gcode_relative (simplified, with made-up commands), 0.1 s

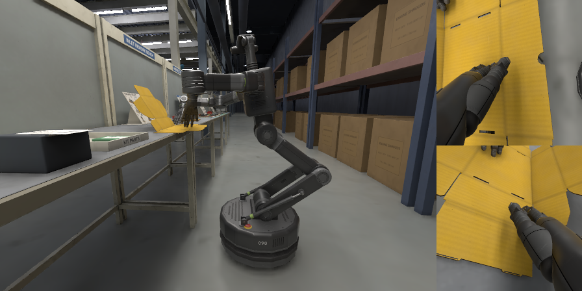R 558 -265 818, -15 5 -99, 16 99 2, 29, tips 55 104 74, 27 143 97, 5 153 102, -15 145 97, -41 124 84. L 395 91 850, -18 34 -92, -50 78 38, 30, tips 55 -104 75, 26 -141 100, 2 -157 98, -18 -145 97, -40 -123 85. Base. Camera 137 1257 938, 10 -98 -18, -99 -10 -2

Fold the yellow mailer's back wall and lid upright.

T1 G91 G1 X8.1 Y7.0 Z0.3 A-0.1 B0.0 C-1.3 S29.6
T2 G91 G1 X0.0 Y-0.4 Z0.0 A0.0 B0.0 C0.0 S28.6
